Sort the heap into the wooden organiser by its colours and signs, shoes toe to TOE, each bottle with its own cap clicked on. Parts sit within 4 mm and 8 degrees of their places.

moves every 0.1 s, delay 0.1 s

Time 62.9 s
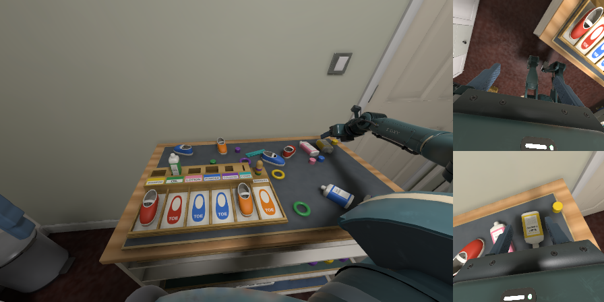C537 R630601409504571571600498497066e615548297 L413559272500600500591500542110e370525215

R500509500
R500503500
hold
hold
R500505500
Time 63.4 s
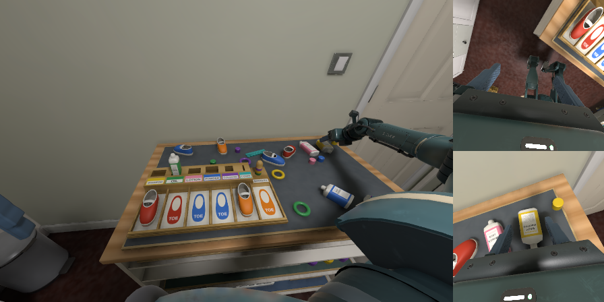C537 R631604409504571571600497497066e614549299 L413559272500600500591500542110e370525215

R500511500
R500516499
R500517500
R500516500
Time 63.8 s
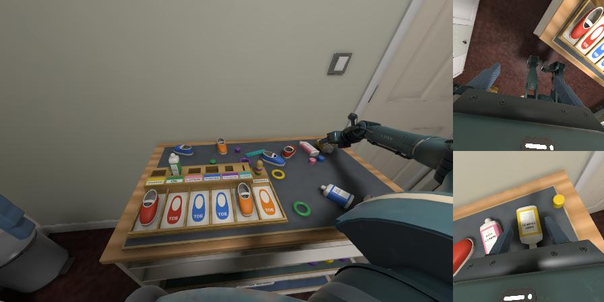C537 R631608409504571571600498497066e614550299 L413559272500600500591500542110e370525215

R500514500
R500512500
R500509500
R500505500
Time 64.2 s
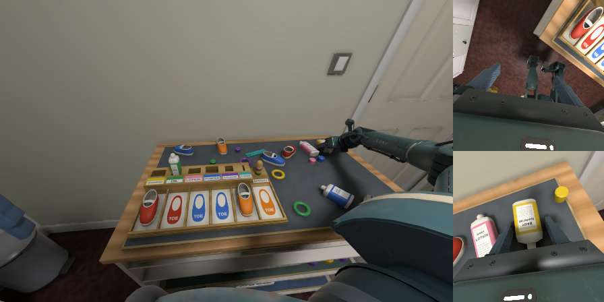C537 R631614409504571571600497497066e613552301 L413559272500600500591500542110e370525215

hold
hold
R500500500500500500493
hold
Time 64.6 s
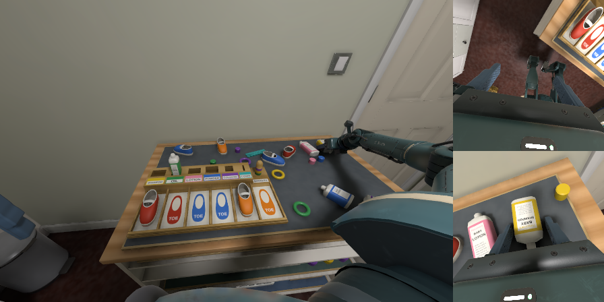C537 R631616409504571571600497497066e612553301 L413559272500600500591500542110e370525215

R500500500500500500493
R500500500500500500493
R500500500500500500493
R500500500500500500493
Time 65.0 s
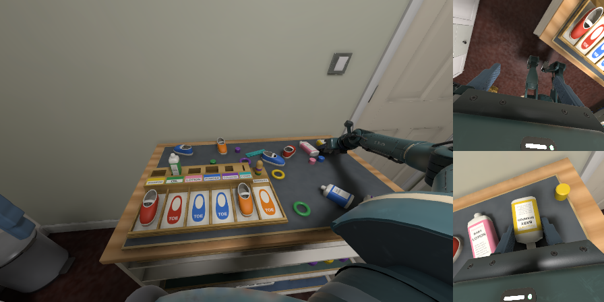C537 R631616409504571571600497497050e612553301 L413559272500600500591500542110e370525215

hold
R500500500500500500493
hold
R500500500500500500493
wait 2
R500487500
R498474499500499500500
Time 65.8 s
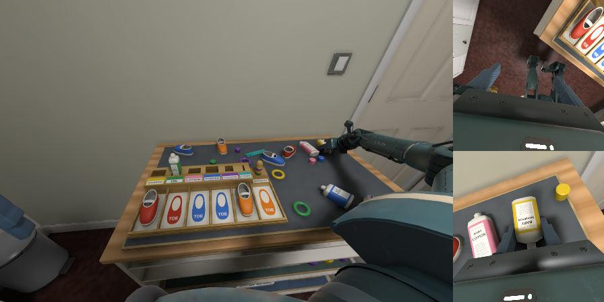C537 R631616409504571571600497497048e612553301 L413559272500600500591500542110e370525215

R485463497500495495500
R468461495500489490500
R453466493500484485500
R445474491500481482500
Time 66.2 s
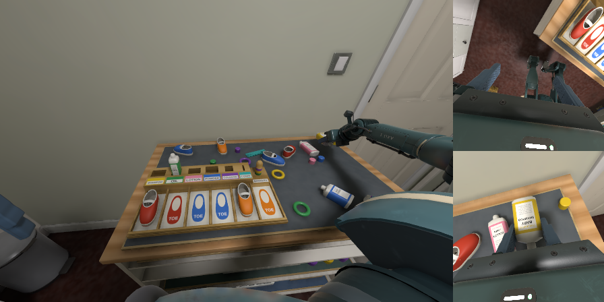C537 R624603408503571571599490505048e616548297 L413559272500600500591500542110e370525215

R440482491500479480500
R438485491500478480500
R436489490500477480500
R436490490501477479500
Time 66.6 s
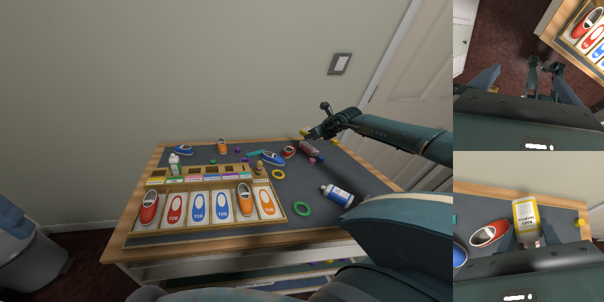C537 R600594405502571571587464533048e617546294 L413559272500600500591500542110e370525215

R437492490501478479500
R437493490500478480500
R437494490500478480500
R437494490501478480500e481505525
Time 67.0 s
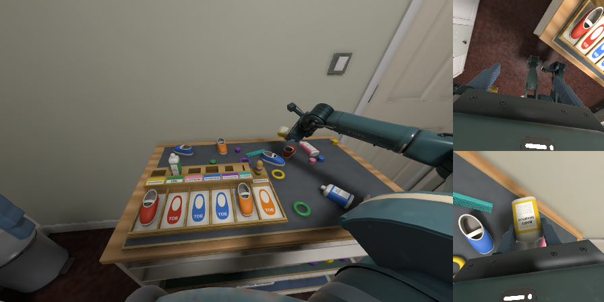C537 R572590402500571571557442558048e614548300 L413559272500600500591500542110e370525215

R436495490501478479500e477502528
R436496490501478479500e473503529
R437497489501478480500
R437498489501478480500
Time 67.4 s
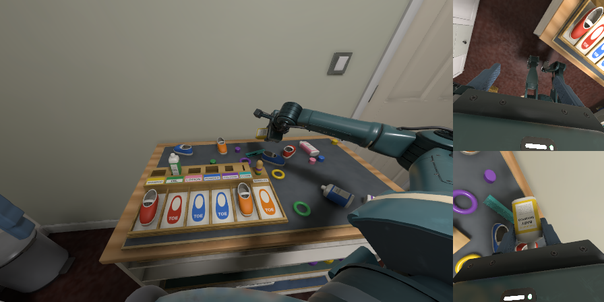C537 R545588398499570571516430570048e604550312 L413559272500600500591500542110e370525215

R436497489501478480500
R435497489501478479500
R436498489501478479500
R436498488502477480500
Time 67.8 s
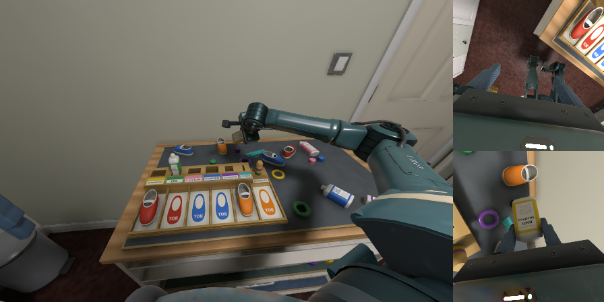C537 R518587394497571571472432567048e588552324 L413559272500600500591500542110e370525215

R437498488502477480500
R437499487502478480500e447491515
R437499487502478480500e443488512
R437500486502478480500
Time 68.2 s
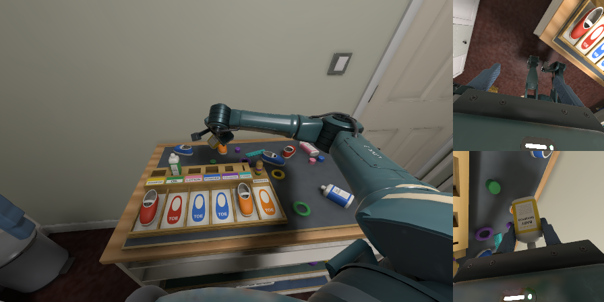C537 R490587389496571571433446550048e566550333 L413560272500600500591500542110e370525215

R438500485502478479500
R437498483502478480500
R438501480502478480500
R440502478503478481500
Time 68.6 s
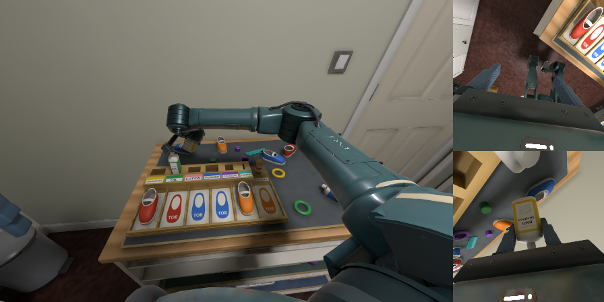C537 R463585384495571570407470523048e540543334 L413558272500600500591500542110e370524216

R445505471502480482500
R453506464502483484500
R470507460502488489500
R488508463501494495500
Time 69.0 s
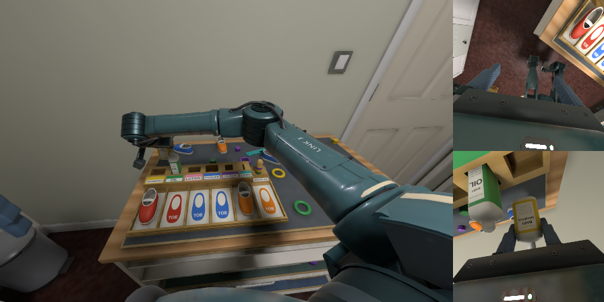C537 R440586372494571570400496494048e518541328 L413558272500600500591500542110e370524216

R498507474
R500505485
R501502493
hold
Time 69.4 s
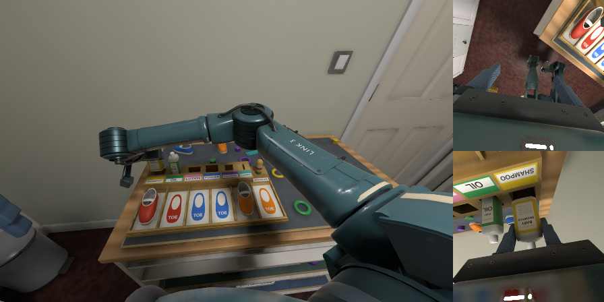C537 R436589361493570571401501489048e514541327 L413558272500600500591500542110e370525216

hold
hold
R499502500501500500500
R499504500
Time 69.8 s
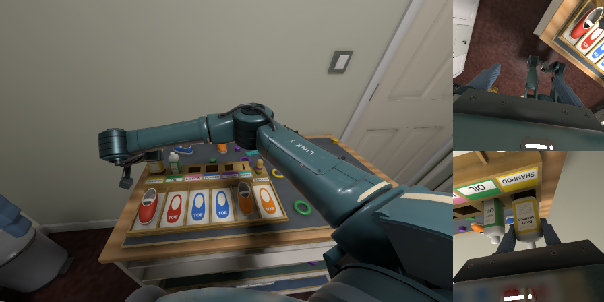C537 R436589360493570571401501489048e515541327 L413558272500600500591500542110e370525216

R499505500501500500500
R500505500
R500505500
R500505500
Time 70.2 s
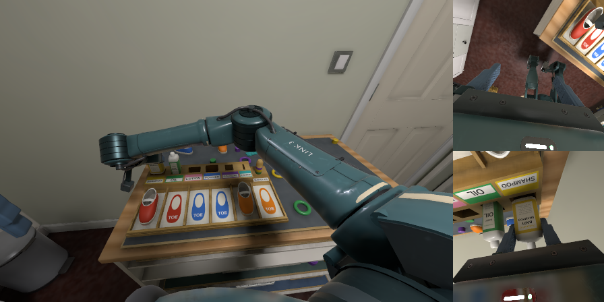C537 R436592360493570571401501489048e514542327 L413558272500600500591500542110e370525216

R500507500
R501509500
R501511500
R500512500
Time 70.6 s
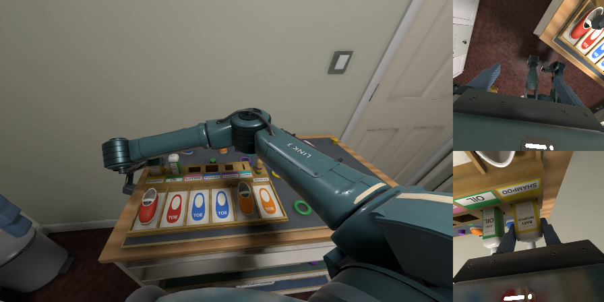C537 R436595360493570572401501489048e514544327 L413558272500600500591500542110e370525216

R499511500
R500508499
R500505499
R500503500
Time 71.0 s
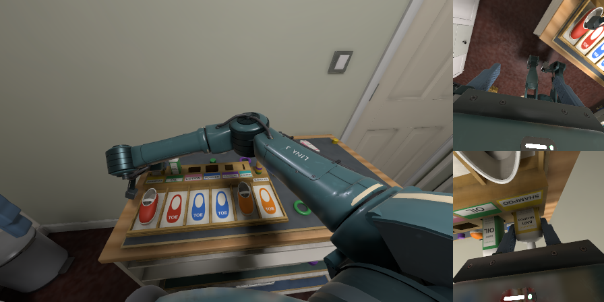C537 R436599360493569572401501489048e514546326 L413558272500600500591500542110e370525216

R500502500
hold
hold
R500500500500501500510
R500500500500501500508
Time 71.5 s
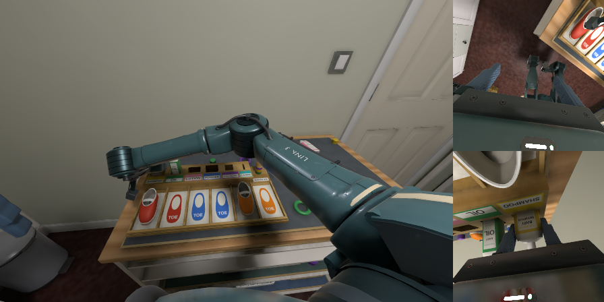C537 R436600360493569572401501489048e513547326 L413558272500600500591500542110e370525216

R500500500
hold
hold
hold
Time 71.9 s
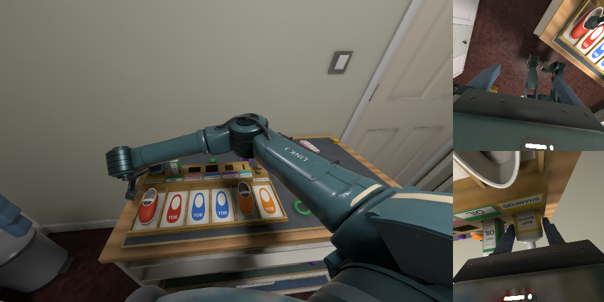C537 R436600360493569572401501490056e513547326 L413558272500600500591500542110e370525216

R500484500
R501467500
R506453497498501501500
R515449493494503502487
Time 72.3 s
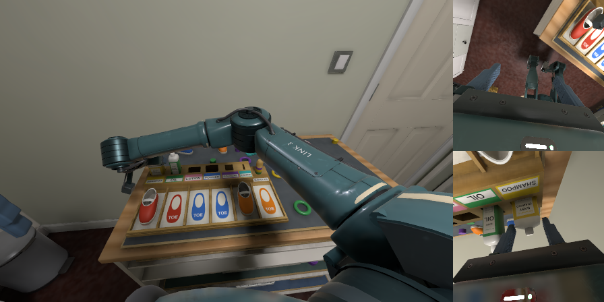C537 R437591360493570571400501490056e514543326 L413558272500600500591500542110e370525216

R532457489486507504500
R548471488478511506500
R558486498474514506500
R560497511472516505500
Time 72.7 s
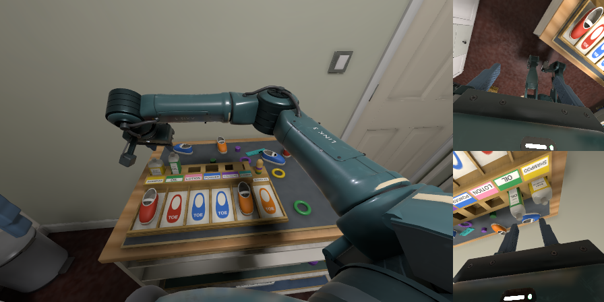C537 R452575356495584554400492503043e526534331 L413558272501600500591500542110e370525216

R556507525473516503500
R550514535476515502500
R541522540480514501500
R534530541483512500500
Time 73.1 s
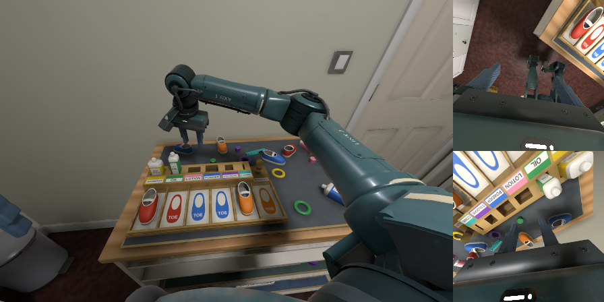C537 R475578366499598521404493529043e545538334 L413558272500600500591500542110e370525216

R527540538486509499500
R521548532490507499500
R513549522494505499500
R507543513497503500500
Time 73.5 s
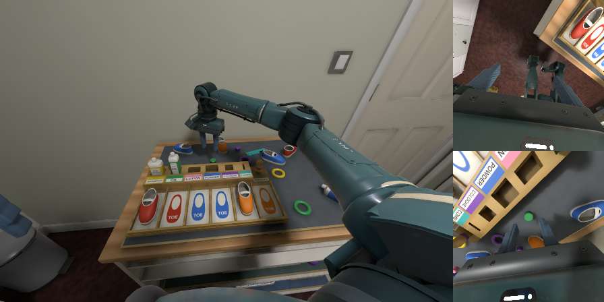C537 R486596381501600502409500542043e546546335 L413558272500600500591500542110e370525216

R503531506499501500500
R501519502
R500508501
hold
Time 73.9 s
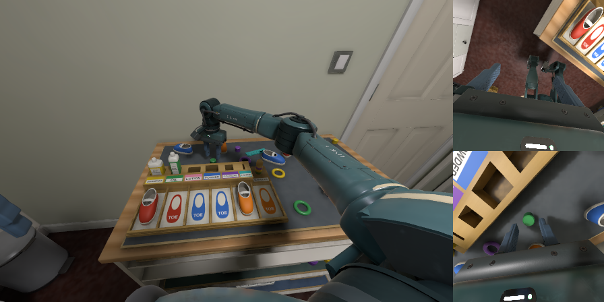C537 R488608383501600499410501543043e544552334 L413558272500600500591500542110e370525216

hold
hold
R500505500 Le499496499
R499510499
R499514499
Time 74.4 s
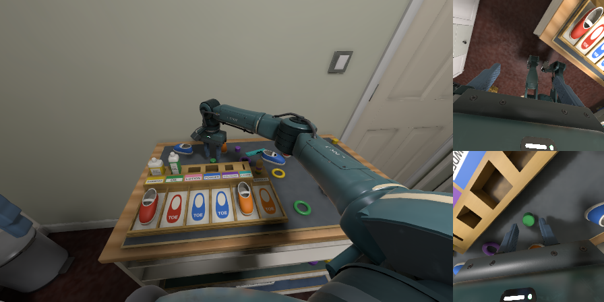C537 R488609383501600500410501543043e544553334 L413559272500600500591500542110e370525216

R500516499
R500512500
R500509500
hold
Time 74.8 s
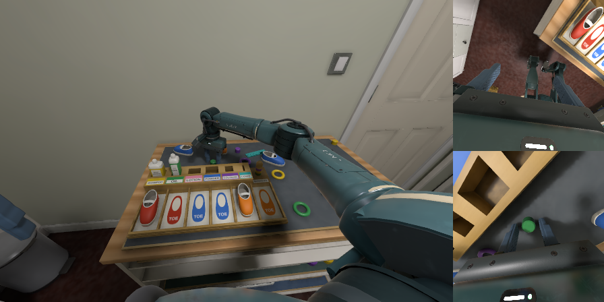C537 R488616383501600500410501543043e544556334 L413560272500600500591500542110e370525215

hold
hold
R500500500500500500460
R500500500500500500460
R500500500500500500460
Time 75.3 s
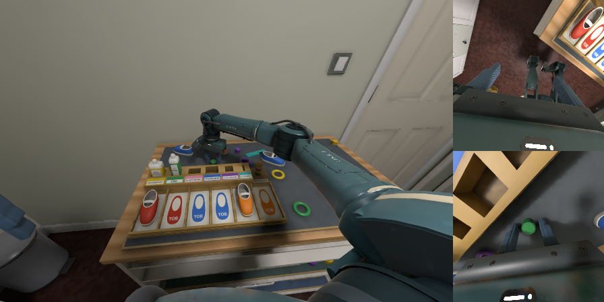C537 R488617383501600500410501543043e543557334 L413560272500600500591500542110e370525215

R500500500500500500466
hold
hold
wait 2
R500488500
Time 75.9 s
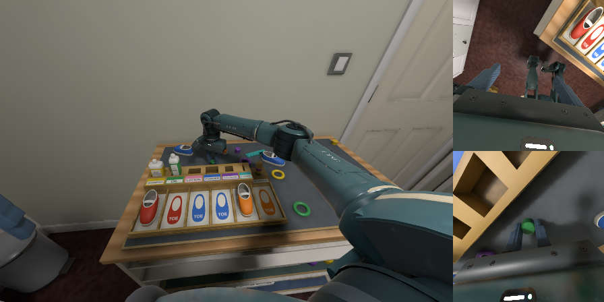C537 R488617383501600500410501543026e543557334 L413560272500600500591500542110e370525215

R498476498
R488467491
R477466483
R470464478
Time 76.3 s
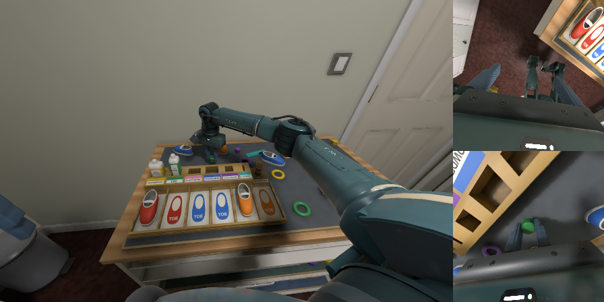C537 R486609382501600500410501543026e543553334 L413560272500600500591500542110e370525215

R468463476
R468463477
R468464477
R468465476
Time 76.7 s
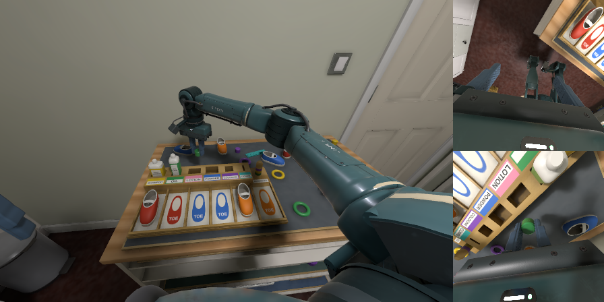C537 R472593373501600500410501543026e535546334 L413560272500600500591500542110e370525215

R468469476
R470478478
R475490482
R484500488
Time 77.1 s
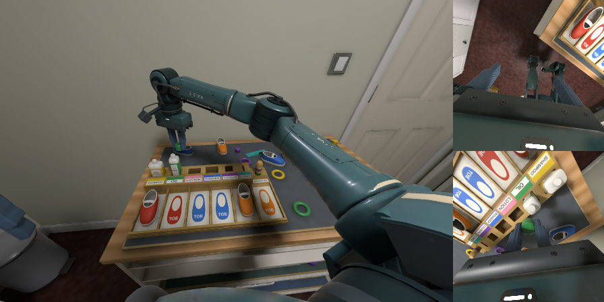C537 R458580363501600500410501543026e524539331 L413560272500600500591500542110e370525216

R493505495500500500500
R498505499
hold
hold
